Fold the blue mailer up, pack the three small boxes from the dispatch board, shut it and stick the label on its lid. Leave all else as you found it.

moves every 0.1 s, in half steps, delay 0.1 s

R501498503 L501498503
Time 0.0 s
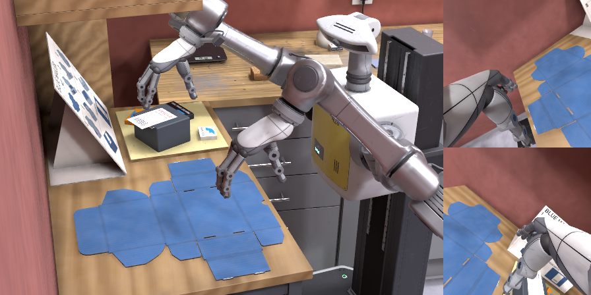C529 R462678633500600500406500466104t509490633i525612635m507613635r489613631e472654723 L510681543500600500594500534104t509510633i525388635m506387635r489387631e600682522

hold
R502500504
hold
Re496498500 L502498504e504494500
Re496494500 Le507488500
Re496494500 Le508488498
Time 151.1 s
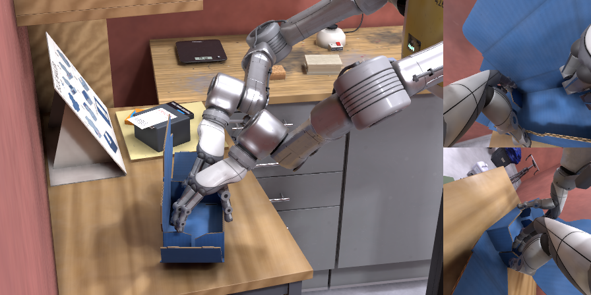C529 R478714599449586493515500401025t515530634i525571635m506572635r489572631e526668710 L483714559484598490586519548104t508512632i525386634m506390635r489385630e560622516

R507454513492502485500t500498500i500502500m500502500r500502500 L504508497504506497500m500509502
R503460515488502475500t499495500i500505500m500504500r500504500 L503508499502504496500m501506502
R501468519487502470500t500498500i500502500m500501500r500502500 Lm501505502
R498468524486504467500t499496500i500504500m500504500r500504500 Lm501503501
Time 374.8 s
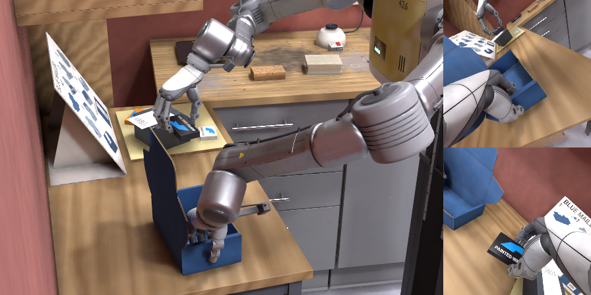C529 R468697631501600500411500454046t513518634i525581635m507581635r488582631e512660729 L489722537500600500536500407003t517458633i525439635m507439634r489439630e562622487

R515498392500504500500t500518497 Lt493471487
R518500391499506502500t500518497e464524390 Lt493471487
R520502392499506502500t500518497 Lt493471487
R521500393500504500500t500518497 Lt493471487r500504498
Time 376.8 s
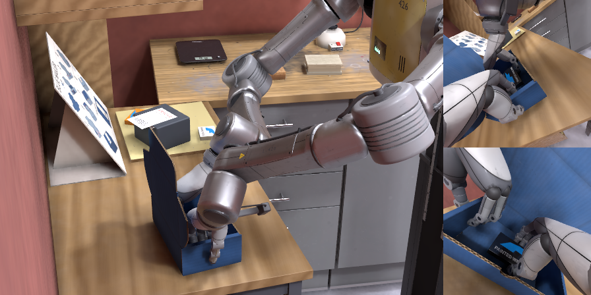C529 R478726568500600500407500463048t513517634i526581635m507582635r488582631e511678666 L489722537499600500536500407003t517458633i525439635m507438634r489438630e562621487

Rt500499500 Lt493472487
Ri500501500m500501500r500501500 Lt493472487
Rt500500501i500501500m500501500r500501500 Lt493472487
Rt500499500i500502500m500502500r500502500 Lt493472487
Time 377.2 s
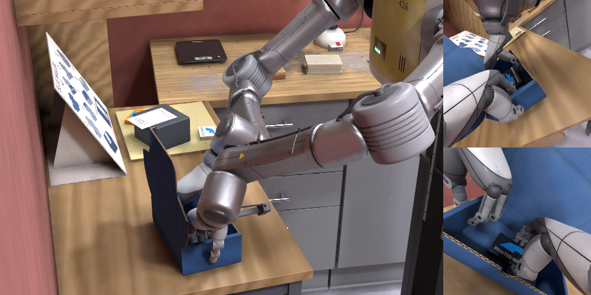C529 R478726568500600500407500463052t513515635i526583635m507584635r488584631e511678666 L489722537499600500536500407003t517458633i525439635m507438634r489438630e562621487

Rt500497499i500503500m500503500r500503500 Lt493472487i498516493
Rt500498499r500503500 Lt493472487
Rt500499500 Lt493472487i497515493
Rm500502500 L504510502t493472487i497514494m499507497
Lt493472487i497515494
Rm500502500 Lt493472488
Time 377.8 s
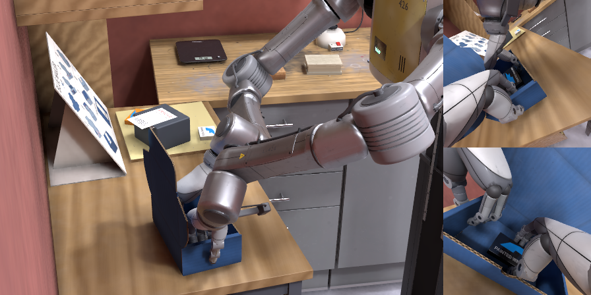C529 R478726568500600500407500463056t512513634i526585635m507585635r488586631e511678666 L489722537499600500536500407003t517458633i525439635m506438634r489438630e562622487

Rm500502500 Lt493472487
Lt493472488
R499498502m500502500 Lt493472488
R499488502 Lt493472488
R501472503m500503500 Lt493472487
R502456501 Lt493472487
R502446501e480476498 Lt493472487
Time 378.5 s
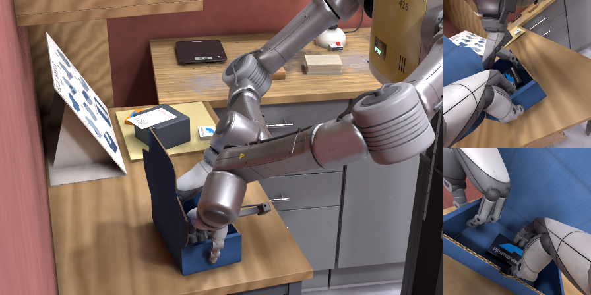C529 R478721568500600500407500463057t512513634i526585635m507587635r488586631e510676666 L489722537499600500536500407003t517458633i525438635m506438634r489438630e562622487

R504438502m500501500e479472498 Lt493472487
R503434504e481472497 Lt493472487
R504430514t500501500i500501500m500499500e482474504 Lt493472487
R509434530e482480520 Lt493472487
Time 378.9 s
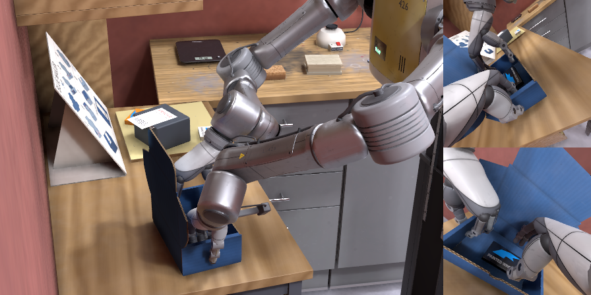C529 R479709568500600500407499463057t512514634i526586635m507588635r488586631e505671667 L489722537500600500536500407003t517458633i525438635m506438634r489438630e562621487

R502444556501502498500t500501500i499500500m499498500e484486539 Lt493472487
R491456579501506498500t500501500e488492560 Lt493472487
R480474596501510498500t500501500e494496574 Lt493472487
R474488602501514498500e499500581 Lt493472487
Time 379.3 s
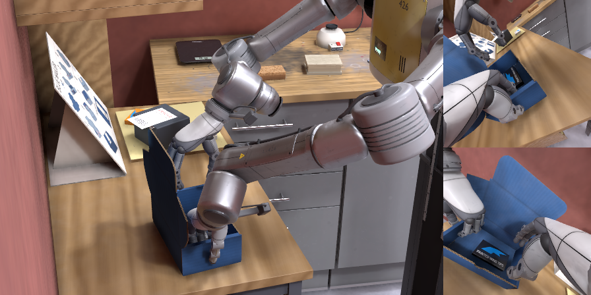C529 R478698581500600499406500466055t513514634i525586635m506586635r488586631e503669679 L489722537500600500536500407003t517458633i525438635m506438634r489438630e562621487

R473496604501514498500e503498583 Lt493472487
R472498606503514499500i500501500m500501500r500501500 Lt493472487
R469498604502514501500 Lt493472487
R467498603500514500500 Lt493472487
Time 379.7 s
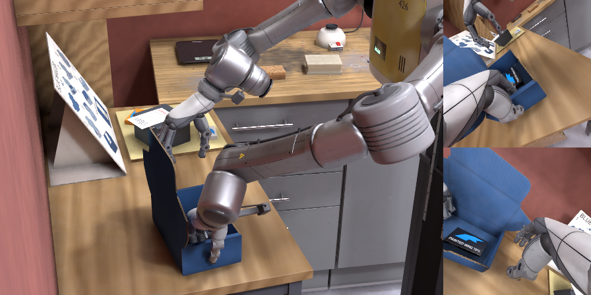C529 R472697603500600500403500476055t513515634i525586635m506587635r488587631e505669698 L489722537499600500536500407003t517458633i525438635m506438634r489438630e562622487

R465500599501514498500e514486578 Lt493472487i497516493
R463500598503516499500e515482577 Lt493472487
R460500599502514501500e519482574 Lt493472487
R460500599500514500500e522482573 Lt493472487
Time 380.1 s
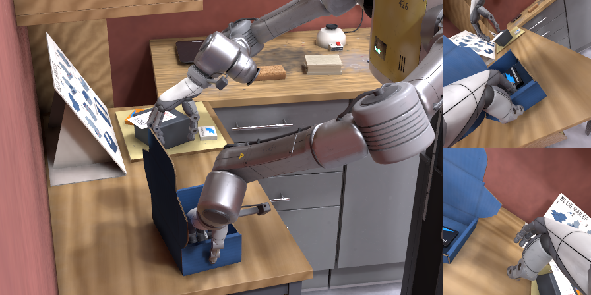C529 R464697625500600500401500486056t513515634i525587635m506587635r488587631e509666716 L489722537500600500536500407003t517458633i525439635m506438634r489438630e562622487

R462500600500514500500e523480567 Lt493472487
R461498597502514501500e524478565 Lt493472487
R461500597502514501500e526476562 Lt493472487
R461500597500514500500e526474557 Lt493472487
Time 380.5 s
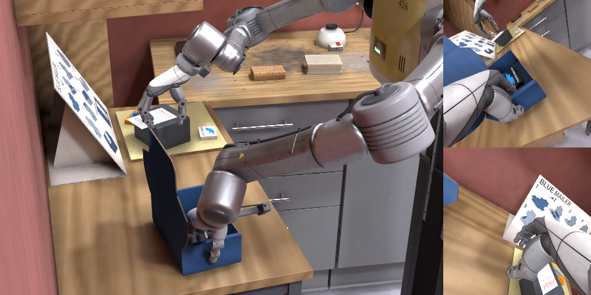C529 R455696646500600500400500497056t513515634i525587635m506587635r488587631e515661731 L489722537499600500536500407003t517458633i525439635m506438634r489438630e562622487

R461498597500514500500 Lt493472487
R461498597502514501500 Lt493472487
R461500597502516501500 Lt493472487
R461498597500514500500 Lt493472487
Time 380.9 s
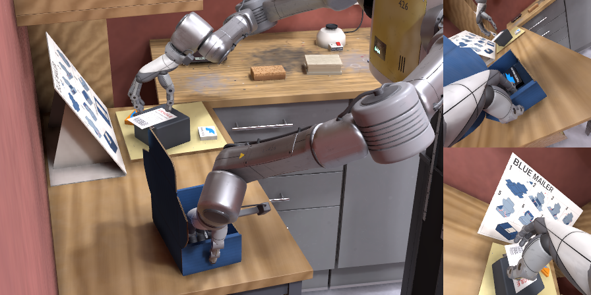C529 R446697668501600500400501507056t513515634i525587635m506587635r488587631e521656742 L489722537500600500536500407003t517458633i525439635m506438634r489438630e562622487

R463498598500514500500e524470540 Lt493472487
R461498597501514503500e519470533 Lt493472487
R462500595501514503500 Lt493472487
R462500595500514500500 Lt493472487
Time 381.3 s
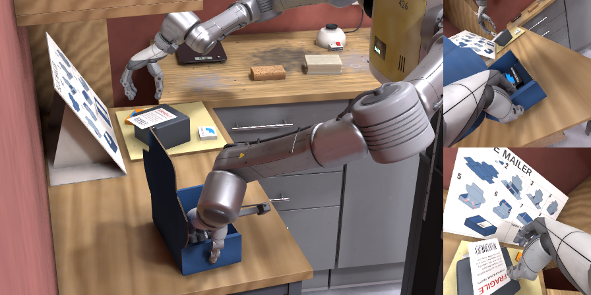C529 R437697692500600500402500519056t513515634i525587635m506587635r488587631e526649750 L489722537500600500536500407003t517458633i525439635m506438634r489438630e562622487

R463510594500514500500 Lt493472487
R464520587502514501500 Lt493472487
R478542561502510501500 Lt493472487
R492562527 Lt493472487
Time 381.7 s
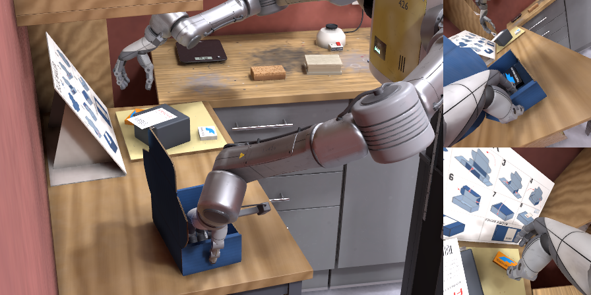C529 R430700709501600499404501527056t513515634i525587635m506587635r488587631e529649753 L489722537500600500536500407003t517458633i525439635m506438634r489438630e562622487

R500564504 Lt493472487
R501552498e500526487 Lt493472487
R502532496 Lt493471487
Lt493472487
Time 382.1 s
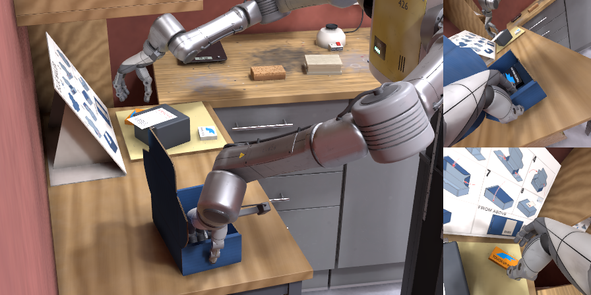C529 R429713711501600500404501528056t513515634i525587635m506587635r488587631e530654751 L489722537500600500536500407003t517458633i525439635m506438634r489438630e562621487

Lt493472487
Lt493471487
R501500498 Lt493471487
R501510498 Lt493472487
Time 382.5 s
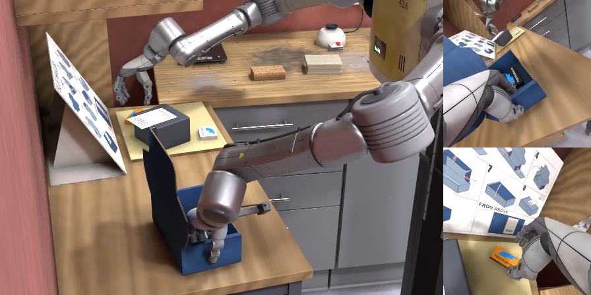C529 R429714711500600500404500528056t513515634i525587635m506587635r488587631e530654751 L489722537500600500536500407003t517458633i525439635m506438634r489438630e562621487

R503524499 Lt493472487
R502534501 Lt493472487
R502540501t500501500i500499500m500499500r501499500 Lt493471487r499503499
R502536501t501504500i500496500m500496500r501496500 Lt493471487
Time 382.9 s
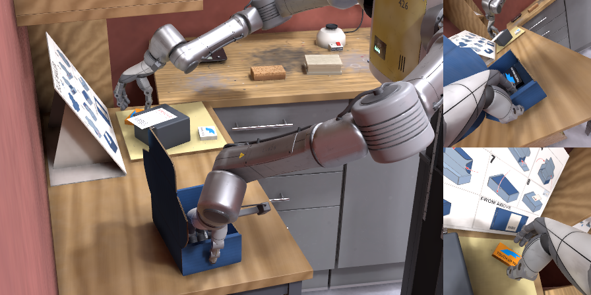C529 R429721711501600500404501528055t513515634i525586635m506587635r489587631e530658749 L489722537500600500536500407003t517458633i525439635m506438634r489438630e562621487

R503528499t501508500i500492500m500492500r500492500 Lt493471487
R503516499t502510500i500490500m500490500r500490500 Lt493471487
Rt502511500i500490500m500489500r500490500 Lt493472487
Rt502510500i500490500m500489500r500490500 Lt493471487
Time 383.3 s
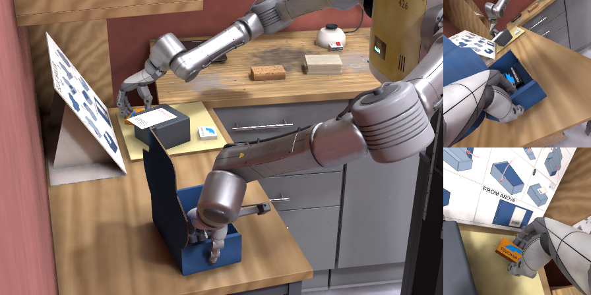C529 R429725711500600500404501528033t514526634i525575636m506575636r489575631e531660748 L489722537500600500536500407003t517458633i525439635m506438634r488438630e562621487

Rt500503500i500499500m500498500r500495500 Lt493471487
Rt500505499i500498499m500500499r500499500 Lt493471487
Rt501513496i499495498m500499498r500498499 Lt493471487
Rt501518495i499491498m500496498 Lt493471487
R501484498t501517496i499491498 Lt493471487
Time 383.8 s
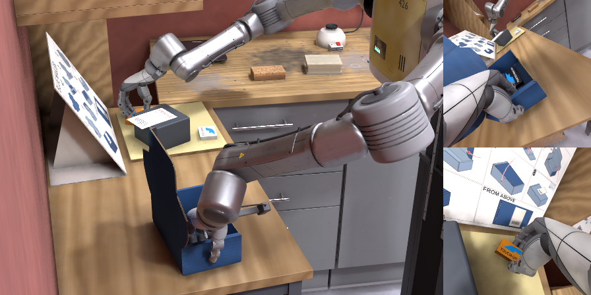C529 R429725711501600500404501528032t515526634i525574635m506575635r489574632e531661748 L489722537500600500536500407003t517458633i525439635m506438634r488438630e562622487

R501460498t501517496i499490498m500494499 Lt493471487
R500436500t501517496 Lt493471487
R502418501t501517496e489456517 Lt493471487
R504406493t501517495e486448517 Lt493471487
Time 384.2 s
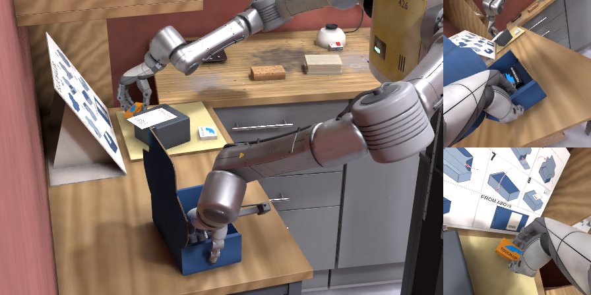C529 R429712711500600500404500528031t515527634i524574636m506574636r489574632e530654751 L489722537500600500536500407003t517458633i525439635m506438634r488438630e562622487

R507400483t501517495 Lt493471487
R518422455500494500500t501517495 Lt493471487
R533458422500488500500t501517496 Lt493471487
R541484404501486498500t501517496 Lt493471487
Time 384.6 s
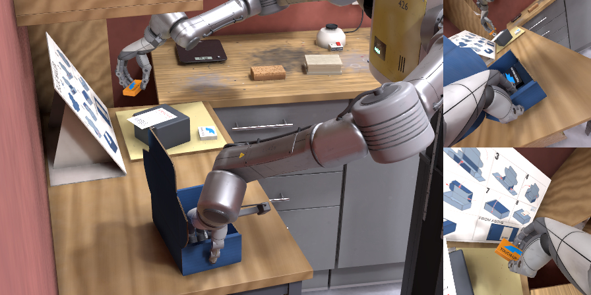C529 R432698704499600500403499525031t515527634i524574636m506574636r489573631e528648753 L489722537500600500536500407003t517458633i525439635m506438634r488438630e562622487

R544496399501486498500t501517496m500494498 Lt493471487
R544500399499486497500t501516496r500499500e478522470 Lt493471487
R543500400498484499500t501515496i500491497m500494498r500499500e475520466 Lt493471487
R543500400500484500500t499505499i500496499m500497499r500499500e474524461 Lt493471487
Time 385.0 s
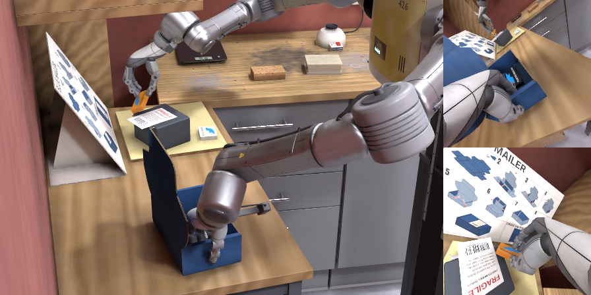C529 R442697680500600500401500513008t518542630i524564633m506568634r489571631e524653747 L489722537500600500536500407003t517458633i525439635m506438634r488438630e562622487

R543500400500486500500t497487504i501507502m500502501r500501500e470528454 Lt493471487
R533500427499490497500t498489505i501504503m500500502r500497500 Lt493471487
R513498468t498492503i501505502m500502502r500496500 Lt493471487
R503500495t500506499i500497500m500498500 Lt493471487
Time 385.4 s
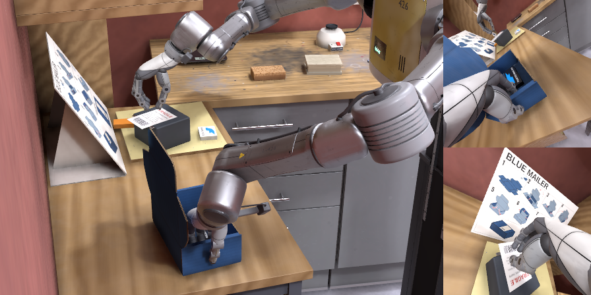C529 R448697665500600500400500506019t516533634i525568635m506569635r489568631e520657740 L489722537500600500536500407003t517458633i525439635m506438634r488438630e562622487

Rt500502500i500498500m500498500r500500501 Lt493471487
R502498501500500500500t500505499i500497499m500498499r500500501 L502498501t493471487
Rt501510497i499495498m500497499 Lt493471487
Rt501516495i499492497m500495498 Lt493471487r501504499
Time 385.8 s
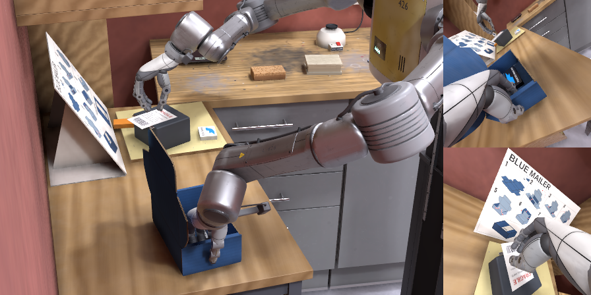C529 R448697665501600500400501506012t516538633i525565635m506567635r489568632e520657740 L489722537500600500536500407004t517458633i525439635m506438634r488438631e562621487

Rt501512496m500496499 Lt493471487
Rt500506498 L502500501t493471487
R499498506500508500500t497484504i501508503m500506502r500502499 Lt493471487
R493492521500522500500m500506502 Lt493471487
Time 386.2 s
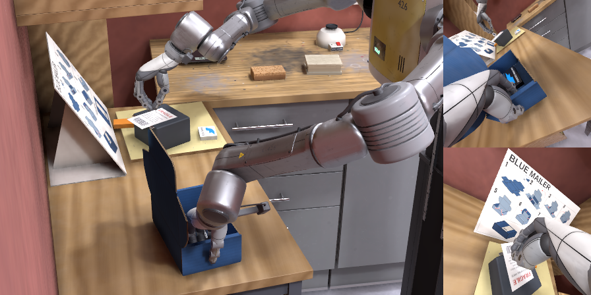C529 R448697666501600500400501507000t519548630i524561633m506562634r489567632e520657740 L489722537500600500536500407004t517458633i525439635m506438634r489438631e562621487

R490488531500532500500m500505501r500502500 Lt493471487
R488488535502536501500t499494501i500504500m500503500r500502500 Lt493471487
R485490535502538501500i500502500 Lt493471487r500505498
R484494534500538500500t499496500i500503500m500503500r500503500 Lt493471487
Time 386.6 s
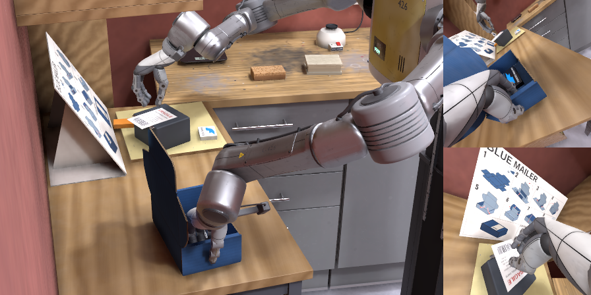C529 R445694673500600500406500534021t515532634i525570636m506570635r489570631e519658738 L489722537500600500536500407004t517458633i525439635m506438634r489438631e562621487

R482496533500538500500t500498500m500502500r500502500 Lt493471487
R480498532502538501500t499496500i500504500m500504500r500504500 Lt493471487r500504498
R480500532502538501500t500498500i500502500m500502500r500502500e483502477 Lt493471487
R480502532502536501500t499496500i500504500m500504500r500504500 Lt493471487
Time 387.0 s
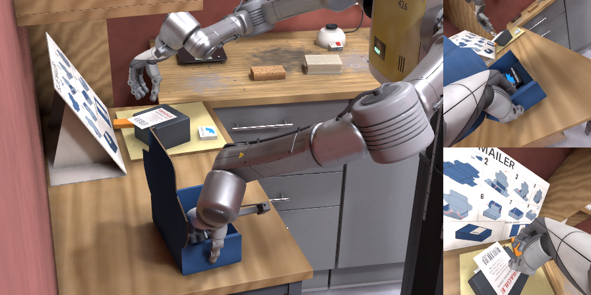C529 R440694680500600499419500559029t515528634i525573636m506573635r489574631e516659735 L489722537500600500536500407004t517458633i525439635m506438634r489438631e562621487

R480502532503536499500t500498500i500501500m500501500r500501500 Lt493471487
R480502532502538501500t499496500i500504500m500504500r500504500 Lt493471487
R478502532502538501500t500498500i500502500m500502500r500502500 Lt493471487
R478502532502536501500t499496500i500504500m500504500r500504500 Lt493471487
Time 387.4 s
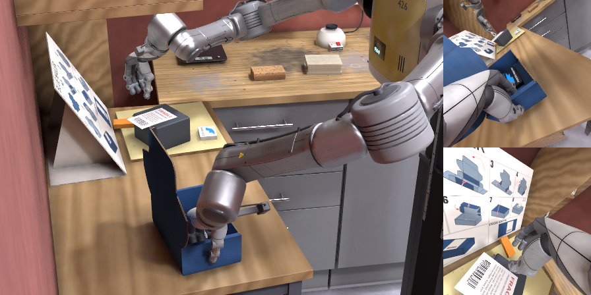C529 R436695688500600500439500579036t514525634i525577636m506577635r489578631e514660730 L489722537500600500536500407004t517458633i525439635m506438634r489438630e562621487

R480502532500536500500t500499500i500501500m500501500r500501500 Lt493471487
R480502532500538500500t499496500i500504500m500504500r500504500 Lt493471487
R480504532502538501500t500498500i500502500m500502500r500501500e479496468 Lt493471487
R479504530502536501500t499495500i500504500m500505500r500504500e474480477 Lt493471487
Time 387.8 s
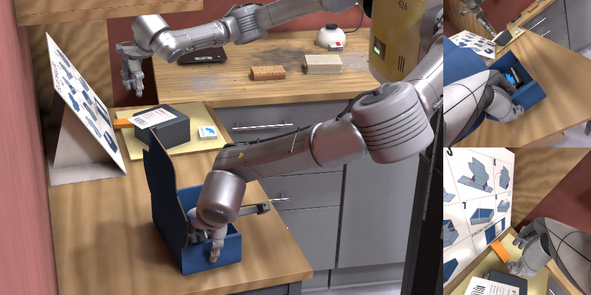C529 R431696694500600499460501592042t514522634i525580636m506580635r489581631e510661724 L489722537500600500536500407004t517458633i525439635m506438634r489438630e562621487

R482510529502536501500t500499500i500501500m500501500r500501500e475476479 Lt493471487
R484518525502534501500t499496500i500504500m500504500r500504500e479488472 Lt493471487
R485534519502524501500e487502470 Lt493471487
R488556509r500503500 Lt493471487
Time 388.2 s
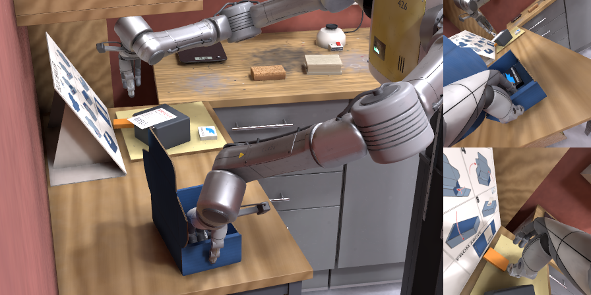C529 R427700700500600500485500599049t513518634i525584636m506584635r489584631e506658720 L489722537500600500536500407004t517458633i525439635m506438634r489438630e562621487

R493564505499502502500 Lt493471487
R497556501 Lt493471487
R499538497 Lt493471487
R501516498502500501500 Lt493471487
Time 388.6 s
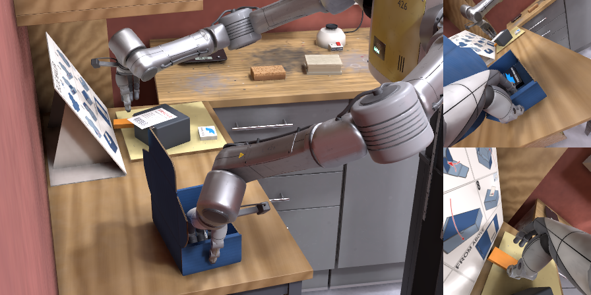C529 R425712701500600500488500599052t513517634i525585636m506585635r489586631e507662716 L489722537500600500536500407004t517458633i525439635m506438634r489438630e562621487

Lt493471487
Lt493471487
Lt493471487
Lt493471487
Lt493471487
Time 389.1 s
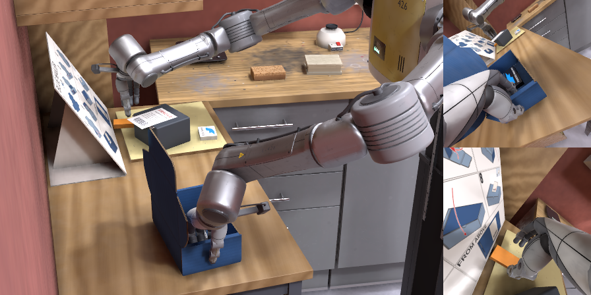C529 R425713700500600501488499599052t513517634i525585636m506585635r489586631e507663716 L489722537500600500536500407004t517458633i525439635m506438634r489438630e562621487

R504496502 Lt493471487
Lt493471487
Lt493471487
Lt493471486
Lt493471486
R503500499 Lt493471487
R502512501 Lt493471487
R502526501 Lt493471487
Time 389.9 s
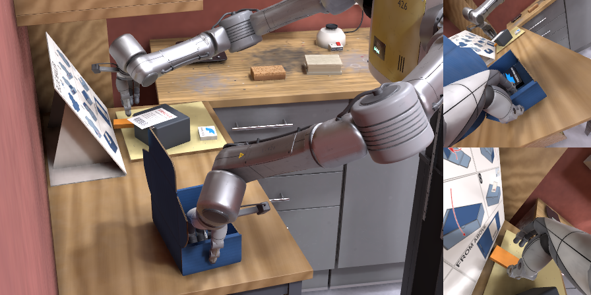C529 R425714701500600501488499599052t513517634i525585636m506585635r489586631e507663716 L489722537500600500536500407004t517458633i525439635m506438634r489438630e562621487

R504536502 Lt493471486
R504538502 Lt493471486
R504534502 Lt493471486
R502526501 Lt493471487
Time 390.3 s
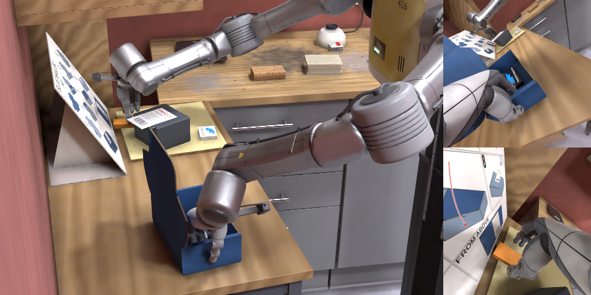C529 R425722701500600501488500599052t513517634i525585636m506585635r489586631e508666714 L489722537500600500536500407003t517458633i525439635m506438634r489438630e562621487

R502514501 Lt493471487
Lt493471487
Lt493471486
Rt500503500i500498500m500499500r500499500 Lt493471486
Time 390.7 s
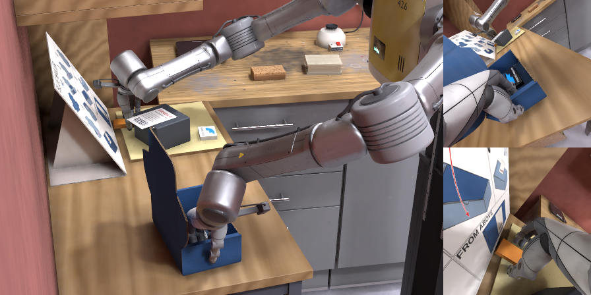C529 R425725701500600501488499599051t513517634i525585636m506585635r489586631e509667714 L489722537500600500536500407003t517458633i525439635m506438634r489438630e562621487

Rt501506500i500494500m500495500r500495500 Lt493471486
Rt501509500i500491500m500492500r500492500 Lt493471487
Rt502510500i500490500m500490500r500490500 Lt493471487
Rt502511500i500490500m500489500r500489500 Lt493471486
Rt501507500i500496500m500489500r500489500 Lt493471486
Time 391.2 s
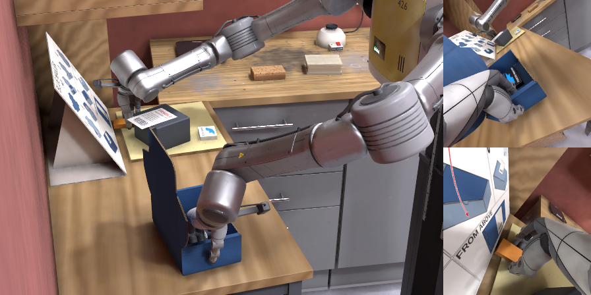C529 R425724701500600501488499599033t514526635i525575636m506576636r489576631e509667714 L489722537500600500536500407003t517458633i525439635m506438634r489438630e562621487

Rt500507498i499495498m500500499r500499500 Lt493471486
Rt502517495i499492497m500500498r500497499 Lt493471486
Rt503526492i498488496m500497497r500496499 Lt493471486
Rt502524493r500496499 Lt493471487
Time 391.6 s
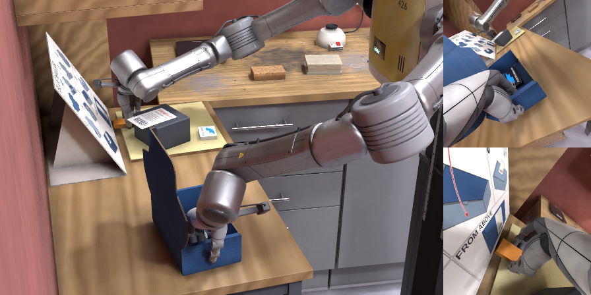C529 R425724701500600501488499599031t515527634i525574635m507575635r488574632e509667714 L489722537500600500536500407003t517458633i525439635m506438634r489438630e562621487

Rt502524493i498485496m500493498 Lt493471487
Rt502523493i499485496 Lt493471486
Rt502523493 Lt493471486
R503496499t502523493m500494498 Lt493471486
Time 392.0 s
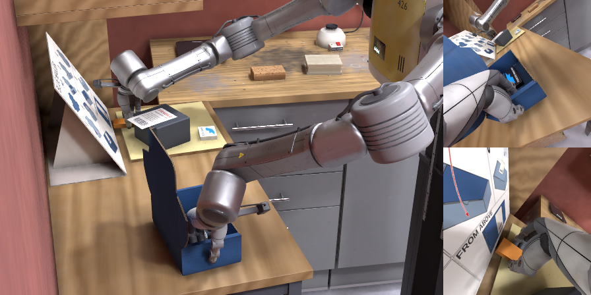C529 R425724701500600501488499599031t515527634i525573635m507574635r488574632e509667714 L489722537500600500536500407003t517458633i525439635m506438634r489438630e562621487

R503478499t502523493e494486503 Lt493471486
R502454501t502524493 Lt493471486
R502428501t502524493 Lt493471486
R503412499t502524493 Lt493471486
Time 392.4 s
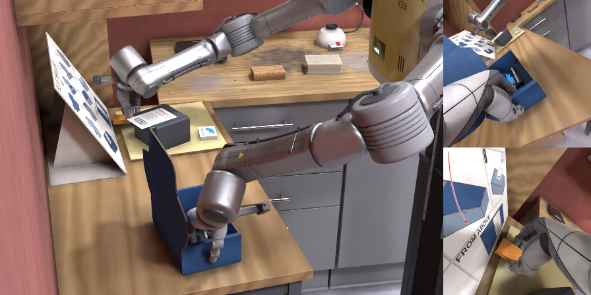C529 R425718701500600501488499599031t515527634i525573635m507574635r488574632e508663717 L489722537500600500536500407003t517458633i525439635m506438634r489438630e562621487

R507404490498498499500t502524493 Lt493471486r500503499
R511404479498494499500t502524493e482454516 Lt493471486
R524434456500482500500t502524493e487456520 Lt493471486
R539468432501468498500t502524493e496476516 Lt493471487r500504499
